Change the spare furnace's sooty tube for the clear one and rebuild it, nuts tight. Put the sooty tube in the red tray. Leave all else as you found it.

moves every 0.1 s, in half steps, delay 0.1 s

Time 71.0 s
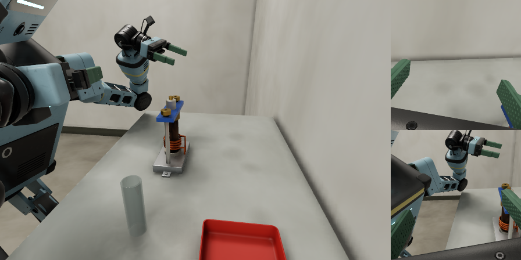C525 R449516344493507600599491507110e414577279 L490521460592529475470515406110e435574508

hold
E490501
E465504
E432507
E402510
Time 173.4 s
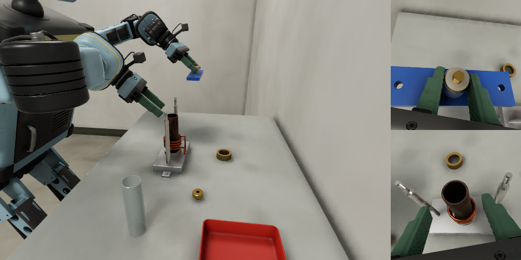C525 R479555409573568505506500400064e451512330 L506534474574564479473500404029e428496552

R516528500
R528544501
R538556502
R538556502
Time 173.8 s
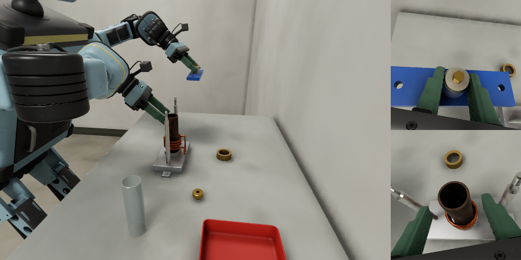C525 R484562409573569505506500400064e451516330 L506534474574564479473500404029e428496552

R530544503e501522506
R520530502e500512504
R512518501e500506502
R504508500
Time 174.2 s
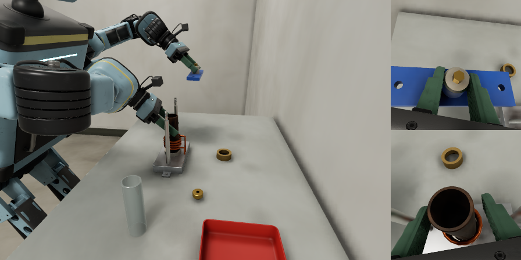C525 R490571410573569505506500400064e451521331 L506534474574564479473500404029e428496552

hold
R500500500
R500500500500500500460
R500500500500500500460
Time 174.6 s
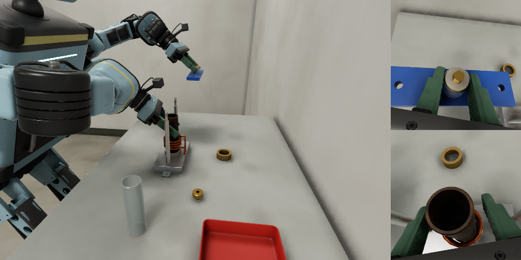C525 R490572410573568505507500400061e451522331 L506534474574564479473500404029e428496552

R500500500500500500460
R500500500500500500461
R500498500
R500494500
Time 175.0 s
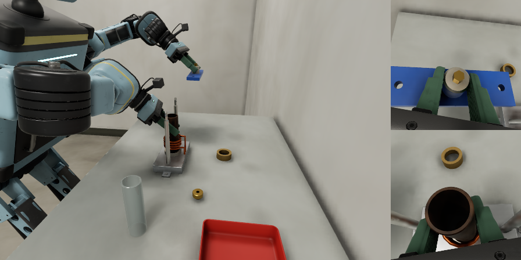C525 R490572410573568505507500400039e451522331 L506534474574564479473500404029e428496552

R500486500
R498472500
R498458500
R498440500
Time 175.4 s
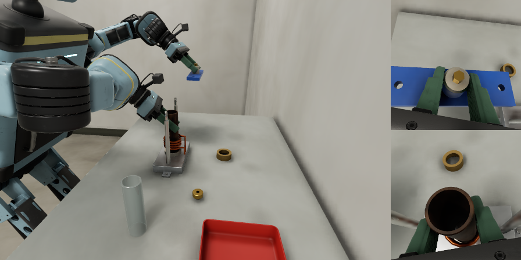C525 R490567410573569505507500400039e451520331 L506534474574564479473500404029e428496552

R500428500
R500424500e498452500
R498426500e498454500
R498442500e496464500
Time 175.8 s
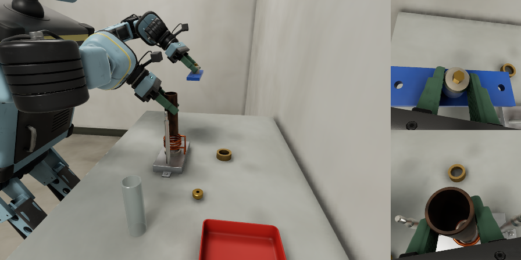C525 R490552410573568505507500400039e451512330 L506534474574564479473500404029e428496552

R500464500
R502482500
R500498500
hold
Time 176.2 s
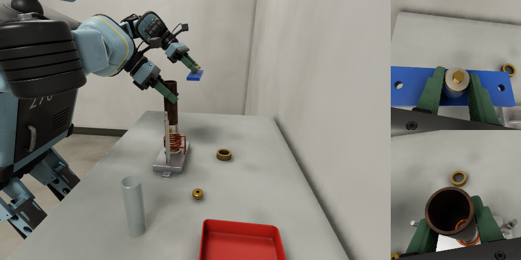C525 R490545410573569505506500400039e451507330 L506534474574564479473500404029e428496552

hold
R511500487
R525504471500502500500
R545508451
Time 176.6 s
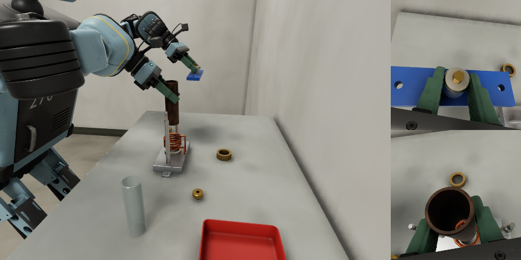C525 R492545408573568504506500400039e450507329 L506534474574564479473500404029e428496552

R559508433500504500500
R562510421
R555512416500504500500e470510441
R543512409500506500500e463508436
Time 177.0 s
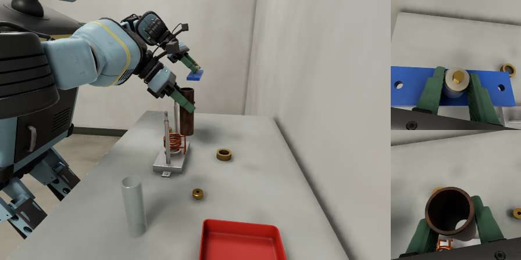C525 R506548391572569502503500400039e444510315 L506534474574564479473500404029e428496553

R532512404e457512434
R528514399500504498500e453512437
R525516397500506498500e452512441
R526514399500506500500e455510450
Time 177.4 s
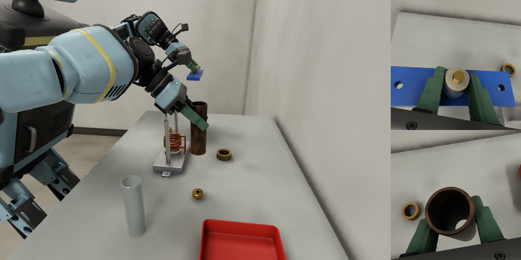C525 R511551372573568500500499400039e437512305 L506534474574564479473500404029e428497553

R526514401500506500500e455510454
R526518399500506500500e455510458
R526516399500504500500e458510464
R526512399500504500500e460508468
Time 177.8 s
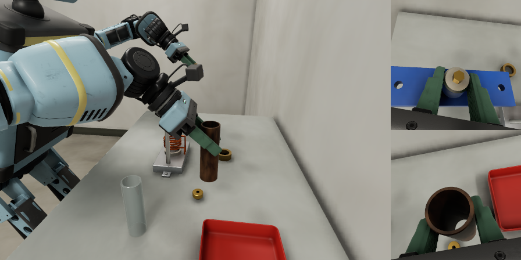C525 R517555350573569497496499400039e427515295 L506534474574564479473500404029e428497553

R526514399500506500500e465508474
R526514401500506498500e470506479
R528512401500506498500e476504484
R526516399500506500500e478506486
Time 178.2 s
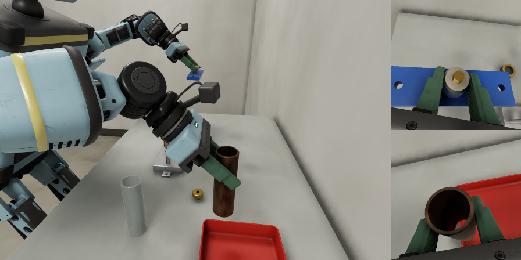C525 R523558328573568494492499400039e419516289 L506534474574564479473500404029e428496553

R524514407500504500500e483506490
R519510430500504500500
R511506455
R504502477
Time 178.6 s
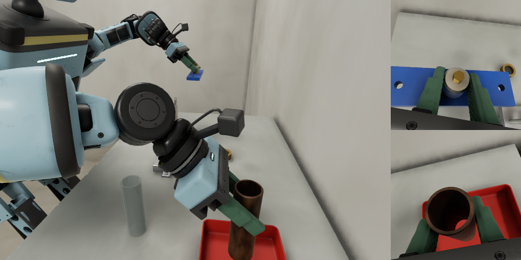C525 R528561310572569492489500401039e416517287 L506534474574564479473500404029e428496553

hold
hold
hold
R500510500
R500524500
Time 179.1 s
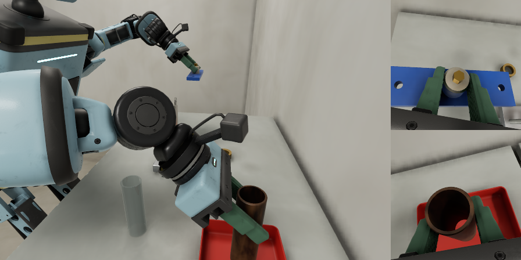C525 R528561308572569492489499401039e416518287 L506534474574564479473500404029e428496552

R500542500
R502552502
R500552502
R500540500
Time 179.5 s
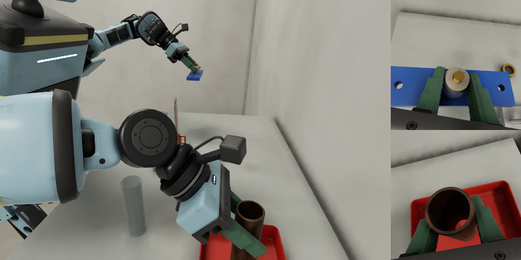C525 R528570308572569492489499401039e416521287 L506534474574564479473500404029e428496552

R500528500
R498520500
R498512500
R500508498
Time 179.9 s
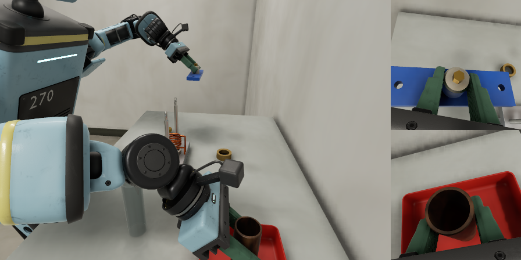C525 R528577308572569492489500401039e417524288 L506534474574564479473500404029e428496552

R500504500e500494500
hold
hold
hold
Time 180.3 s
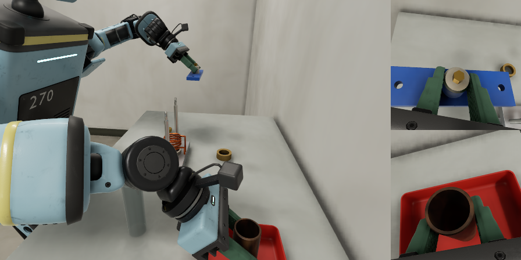C525 R528577308572569492489499401039e417524288 L506534474574564479473500404029e428496552

R500502500
R500502500502500500536
hold
hold
R500498500
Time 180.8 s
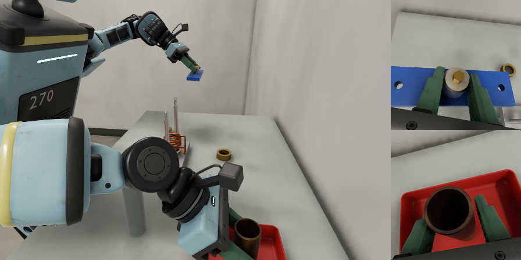C525 R528578308572569492489500401054e417524288 L506534474574564479473500404029e428497552

hold
hold
R498498498
R494488499
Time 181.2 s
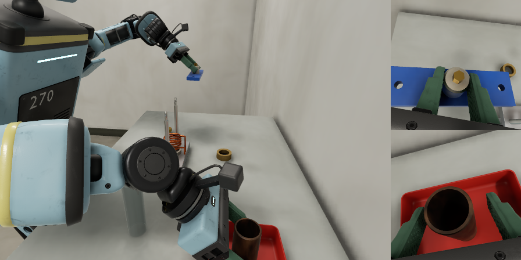C525 R528577308572569492489500401075e417524288 L506534474574564479473500404029e428496553

R486476501
R476460505
R468446503
R464438504
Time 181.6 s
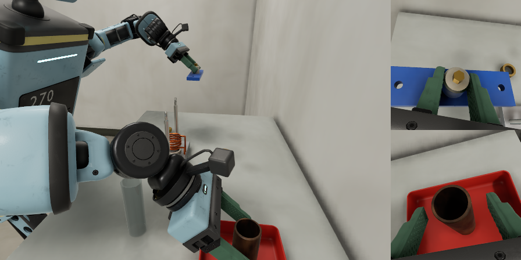C525 R525571308572569492489500401075e414522286 L506534474574564479473500404029e428496553

R464442504
R472454503
R482470502
R492486501
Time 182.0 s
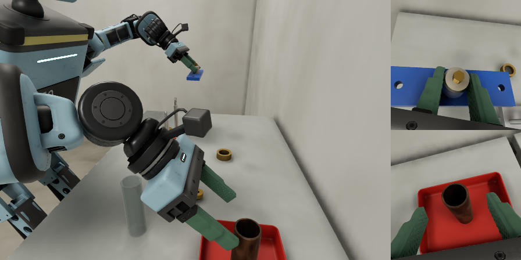C525 R517559309572569492489500401075e407518282 L506534474574564479473500404029e428496553

hold
R500500500
hold
B500500499
B500500490
B500500473
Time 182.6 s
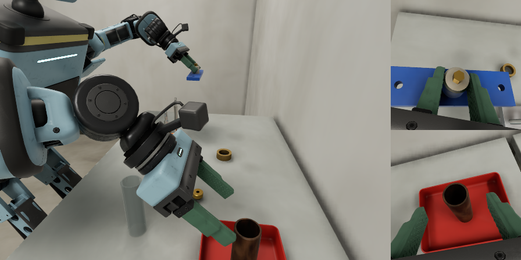C525 R517558309572569492489500401075e407518282 L506534474574564479473500404029e428496552

B500500456
R500500498 B500500444
B500500439
B500500442
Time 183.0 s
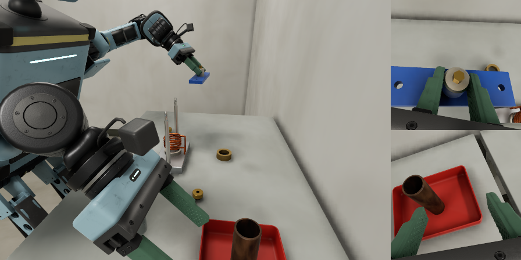C525 R503558292571569483477500403075e390518278 L512534457571564470462500408029e443496544

B500500453
B500500468
B500500487
hold
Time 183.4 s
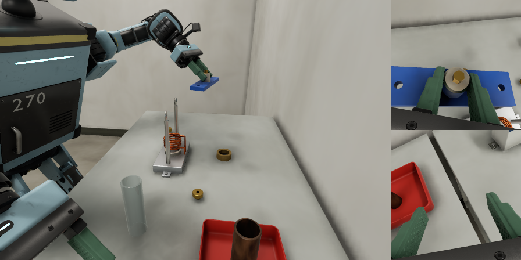C525 R482558273568569473463500407075e369518276 L515534435566564461449500414029e460496531

hold
R497500519500490500503 B500500499
R491502542500478500500
R484504573500464500500
